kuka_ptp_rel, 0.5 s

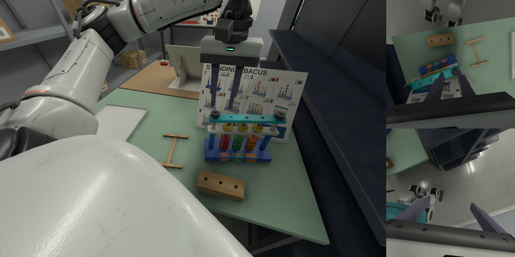R joints -14 100 57 129 -53 115 -127, 251 -340 287, 0 0 -100, 0 -100 0, 128. L joints 113 51 -88 101 -72 105 -97, 436 254 256, 2 0 -100, -51 86 -1, 40. Torso joints 340. Base. Head 46 44. Camera 127 59 493, 50 52 -69, 72 -70 0

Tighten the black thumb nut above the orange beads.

R: PTP_REL {A1 -0.08, A2 -0.02, A3 -0.05, A4 -0.07, A5 -0.11, A6 -0.01, A7 -0.11}
L: PTP_REL {A1 2.38, A2 18.97, A3 3.88, A4 14.15, A5 3.15, A6 6.21, A7 -2.97}
